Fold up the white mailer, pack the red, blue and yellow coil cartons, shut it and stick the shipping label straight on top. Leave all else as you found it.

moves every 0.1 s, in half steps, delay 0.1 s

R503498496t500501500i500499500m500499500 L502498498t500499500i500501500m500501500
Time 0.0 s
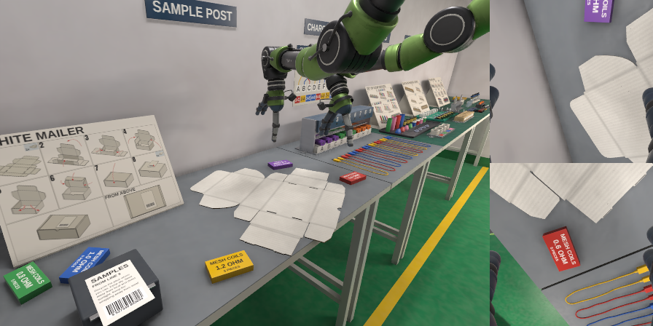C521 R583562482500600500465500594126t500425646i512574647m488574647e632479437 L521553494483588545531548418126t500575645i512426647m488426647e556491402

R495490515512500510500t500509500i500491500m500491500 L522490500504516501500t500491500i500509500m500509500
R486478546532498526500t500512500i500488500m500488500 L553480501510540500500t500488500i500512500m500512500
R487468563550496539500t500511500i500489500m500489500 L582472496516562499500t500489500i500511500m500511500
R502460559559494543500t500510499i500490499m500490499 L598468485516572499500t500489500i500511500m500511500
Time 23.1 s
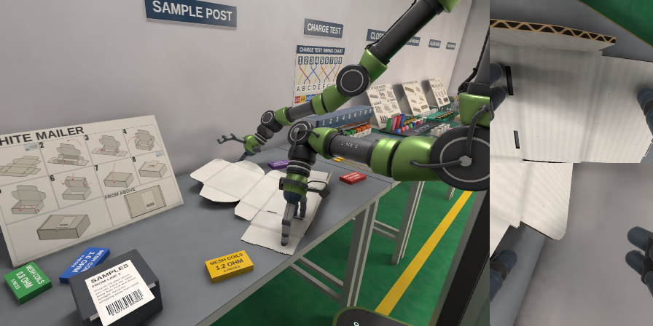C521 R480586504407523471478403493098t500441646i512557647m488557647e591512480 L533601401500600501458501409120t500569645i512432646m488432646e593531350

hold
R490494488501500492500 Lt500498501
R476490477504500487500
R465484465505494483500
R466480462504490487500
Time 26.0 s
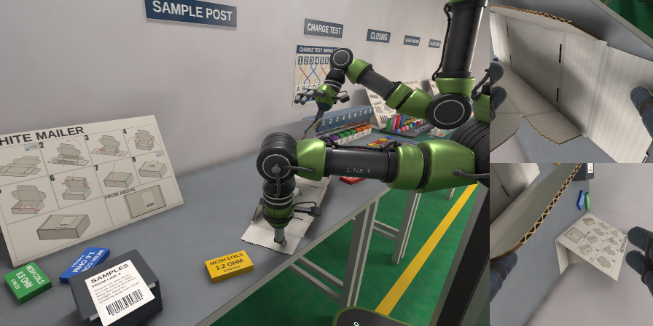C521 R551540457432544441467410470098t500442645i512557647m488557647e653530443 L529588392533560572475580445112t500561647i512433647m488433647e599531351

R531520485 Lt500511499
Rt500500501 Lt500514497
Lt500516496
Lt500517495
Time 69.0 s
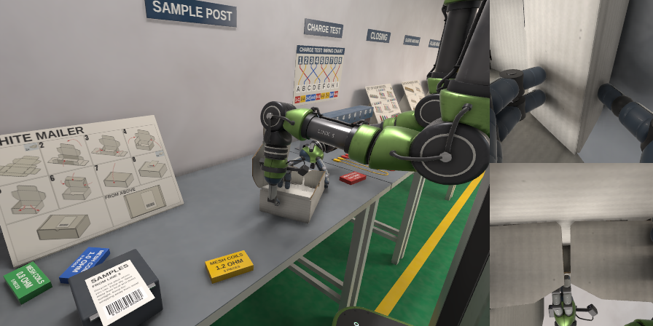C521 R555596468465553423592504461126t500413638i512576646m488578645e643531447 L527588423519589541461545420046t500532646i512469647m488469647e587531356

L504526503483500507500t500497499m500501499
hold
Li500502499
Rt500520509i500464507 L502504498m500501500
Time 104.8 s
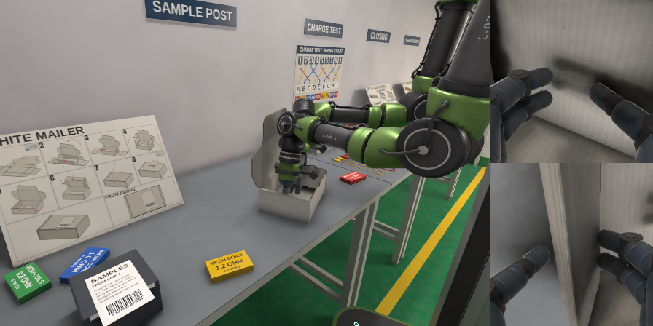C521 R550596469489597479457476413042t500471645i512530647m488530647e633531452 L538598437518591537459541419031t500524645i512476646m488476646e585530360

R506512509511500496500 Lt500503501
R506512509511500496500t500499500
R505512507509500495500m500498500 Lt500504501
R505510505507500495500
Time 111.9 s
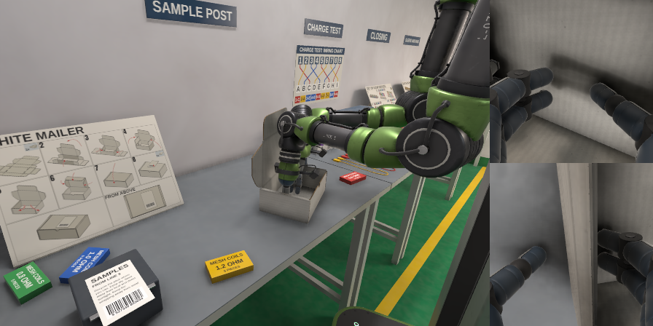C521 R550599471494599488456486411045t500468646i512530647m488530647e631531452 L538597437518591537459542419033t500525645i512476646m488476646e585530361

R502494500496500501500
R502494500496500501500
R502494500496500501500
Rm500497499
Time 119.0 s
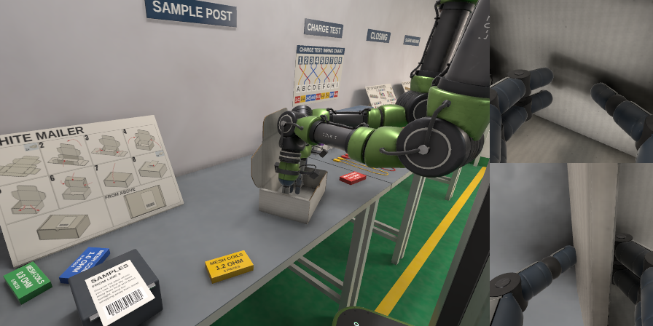C521 R551599472495599491456490411005t500498642i512521645m488521645e631531452 L538597437518591537459541419034t500526646i512476646m488476646e585530360

hold
L513462498511500494500t500492500i500508500m500508500
L522424500521500487500t500488500i500512500m500512500
Rt500515493i500485495m500485495 L535408508534500482500t500487499i500512500m500512500
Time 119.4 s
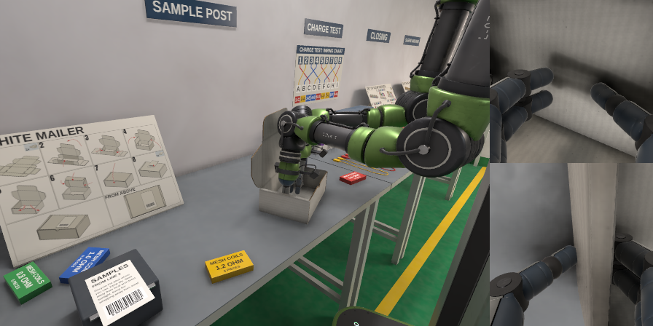C521 R551600471495599491455490411004t500500641i512521645m488521645e631531452 L538597437519591537459542419031t500525646i512477647m488477646e585530360

L545422520543500477500t500492497i500505498m500505498
L553450534549500474500t500497500i500503500m500502500
L553468544551500475500t500493497i500505498m500505498
L556480549554500473500t500486494i500511496m500511496
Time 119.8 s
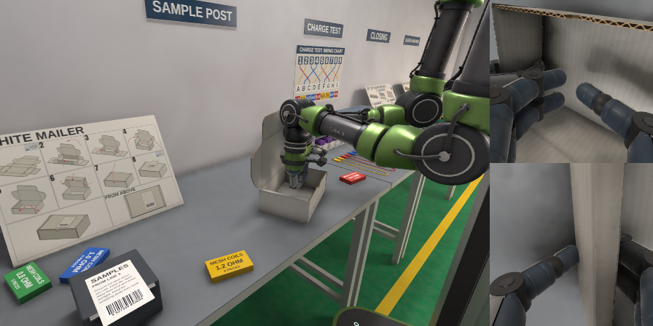C521 R551600471495599491455490411003t500500642i512521645m488520645e631531452 L546583441529576558466565432009t500513645i512487646m488487646e590531353

L554486548551500475500t500499500i500501500m500500501
L540490536538498480500t500496499i500503499m500503499
Lt500508504i500495503m500495503
hold
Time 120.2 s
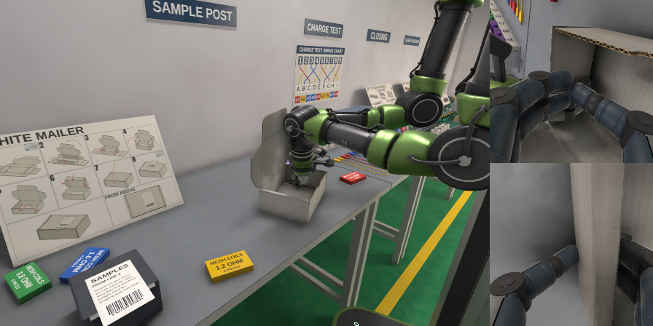C521 R551600471495599491455490411003t500500642i512521645m488520645e631531452 L554581449537555575476584451000t500506643i512493644m488492645e593531350

hold
L502500500
hold
Ri500484494m500484494 L508504510500502500500
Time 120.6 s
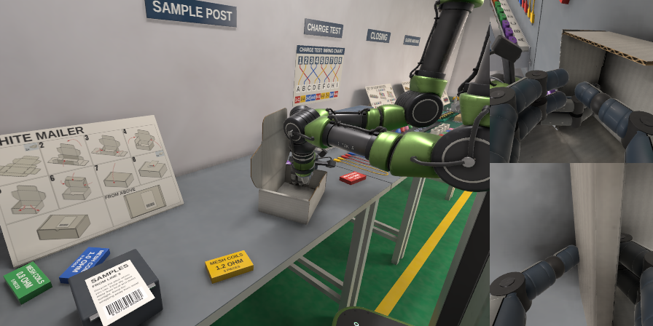C521 R551600471495599491455490411003t500500642i512521645m488520645e631531452 L554580449538553576477585452006t500512645i512489647m488489647e593531349

L516508527
L525512543502504502500
L531514554
L528516548
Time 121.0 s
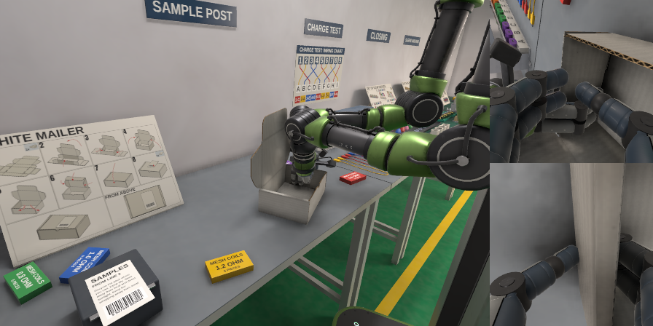C521 R551600471495600491455490411003t500500642i512521645m488520645e631531452 L556581452538553576476585453007t500512645i512489647m488489647e592531351

L519518530
R501504496 L508522512
R501508496 L502520500
R501512496 L499518496
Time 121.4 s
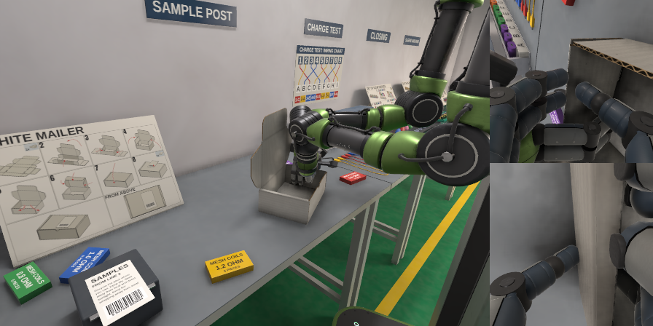C521 R551600471495599491455490411003t500500642i512521645m488520645e631531452 L560585459539553576475585453007t500512645i512489647m488489647e590531353

R501514496 L499518496
R501518496 L499520496m500502499
R501520496 L501524496i500504499m500504499
R501524496t500519487i500485495m500485495 L501524496i500506498m500506498
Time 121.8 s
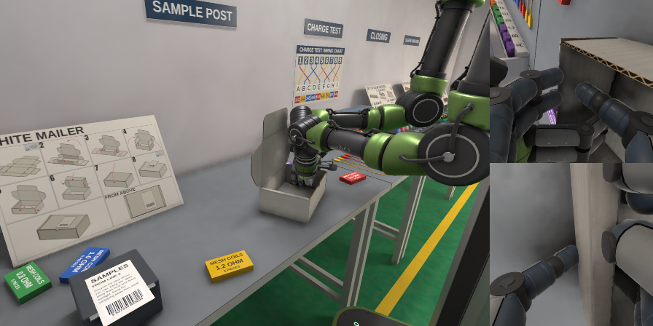C521 R551600471495599491455490411003t500500642i512520644m488520645e630530452 L559586458539552576475585454011t500512645i512484648m488484648e590531353

R501526496 L501528496i500509497m500509497
R501528496 L499530496i500512497m500511497
R501530496 L499532496i500515496m500514496
R501530494 L501532496i500518495m500517495
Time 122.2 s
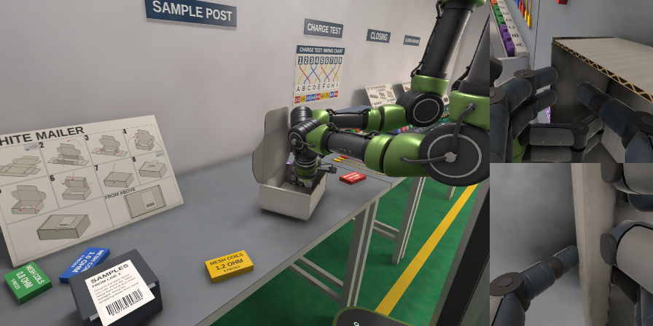C521 R551600472494599491455489411002t500501640i512521644m488520644e630530452 L559588458539551577476586456018t500512645i512478649m488478649e590531353

R501530494t500518490 Li500521494m500521494
Li500524493m500523493
Li500527492m500526492
Li500529490m500528490
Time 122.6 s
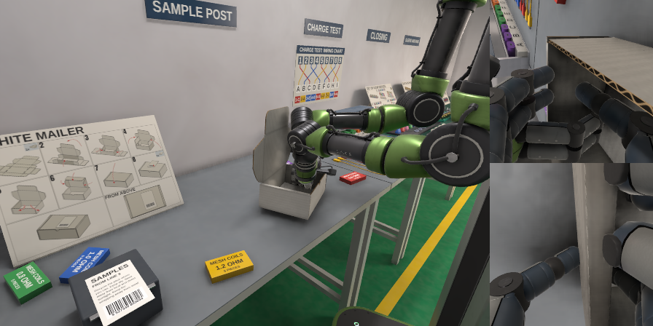C521 R551601472494599491455489411002t500501640i512521644m488521645e630530452 L559588457539550578476587457019t500512645i512476650m488476650e590531353

Li500531489m500530489
Li500533488m500531488
Li500534487m500533487
Li500535486m500533486
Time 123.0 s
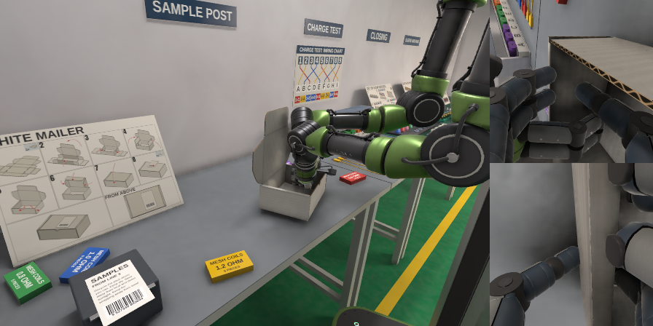C521 R551601472494599491455489411002t500501640i512521644m488521645e630530452 L559588457539549578476587457017t500512645i512478649m488479649e590531353

Li500535485m500534485
R499526494t500510495i500491498m500491498 Li500535484m500534484
R499522494t500501500i500499500m500499500 Li500535483
R499520494498500498500t500499500i500501500m500501500 Li500535483m500534483
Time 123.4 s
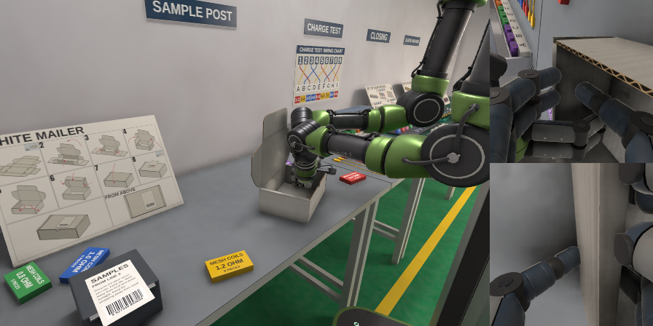C521 R551601471494599491455489411003t500501640i512521644m488521645e630530452 L559587457539549578476587458012t500512645i512483648m488483648e590531353

R499516494t500498500i500503501m500503501 Li500536482
R501512494t500498499i500505501m500505501 Lm500534482
R501510496498500498500t500490501i500511502m500511502 Li500537481m500535481
R501506496498500500500t500475503i500524503m500524503 Lm500535481
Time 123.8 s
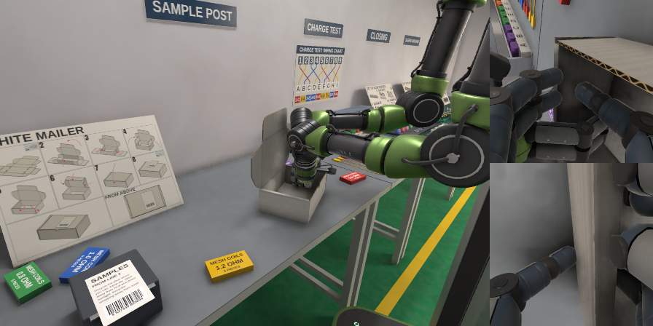C521 R551601471494599490455488411007t500496641i512520643m488520643e630531452 L559587458540549578476587458011t500512645i512484648m488484648e590531353

R500504498t500457503i500536502m500536502 Li500538480m500536481
R500502498498500500500t500453503i500543499m500545499 Lm500536480
R500504500t500445497i500533498m500533498 Li500538479
R502506502496500499500t500440490i500517501m500521500 L501538496
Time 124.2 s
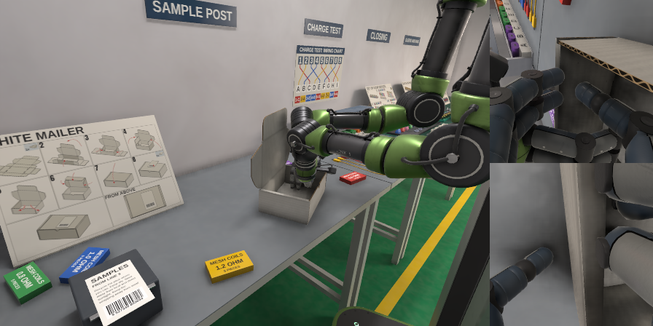C521 R551600469493599489455488411067t500469643i512553646m488553646e630530452 L559587458540548578476588458010t500512645i512485648m488486648e590531353

R501508504t500450488i500506502m500505502 Lm500536479
R499504504t500469489i500498502m500497502
R496494501496500501500t500500502i500495501m500492501 Li500537478m500537478
R496492499496500501500t500520510i500494500m500493500 L501532496i500537478
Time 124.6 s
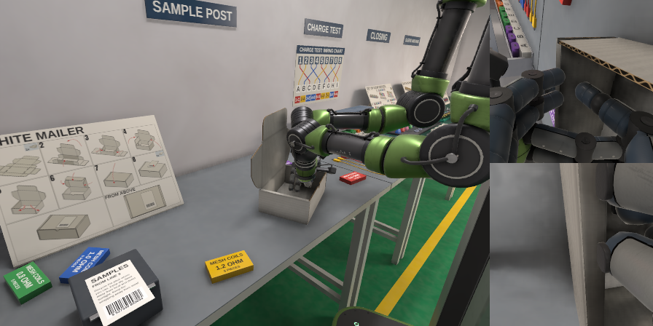C521 R551600469494599488455487412126t500409634i512571646m488571646e631531452 L559587458540548578476587458009t500512645i512486647m488486647e590531353

R496494499t500525511 L501520496
R496494501498500502500t500518507 L501508496
R496494501498500502500t500509503 L501496496
R496494499t500507502 L493486483
